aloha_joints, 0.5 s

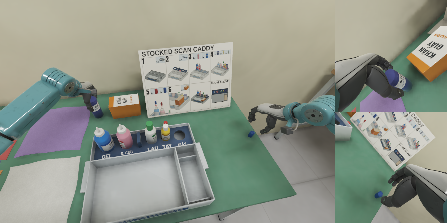R joints 38 66 -45 100 62 -47 9, 499 -359 78, 0 -1 -100, 94 34 0, 45, tips 15 17 124, 21 77 126, 4 77 125. L joints 52 39 -43 79 33 -66 37, 616 332 89, 0 1 -100, -99 -17 0, 66, tips 15 -6 124, 21 -88 125, 4 -88 125. Torso joints 345. Base. Head 0 49. Camera 134 0 578, 66 0 -75, 0 -100 0
[0.901, 0.689, -0.755, 1.378, 0.584, -1.153, 0.643, 0.69, 0.015, -0.006, 0.124, 0.021, -0.088, 0.125, 0.004, -0.088, 0.125, 0.658, 1.154, -0.793, 1.751, 1.086, -0.813, 0.160, 0.47, 0.015, 0.017, 0.124, 0.021, 0.077, 0.126, 0.004, 0.077, 0.125, 0.345, 0.000, 0.000, 0.000, -0.001, 0.851]

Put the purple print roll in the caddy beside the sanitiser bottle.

[0.904, 0.691, -0.754, 1.383, 0.586, -1.159, 0.642, 0.60, 0.015, -0.011, 0.124, 0.021, -0.083, 0.125, 0.004, -0.083, 0.125, 0.629, 1.144, -0.749, 1.754, 1.081, -0.832, 0.149, 0.47, 0.015, 0.017, 0.124, 0.021, 0.077, 0.126, 0.004, 0.077, 0.125, 0.343, 0.000, 0.000, 0.000, -0.003, 0.851]
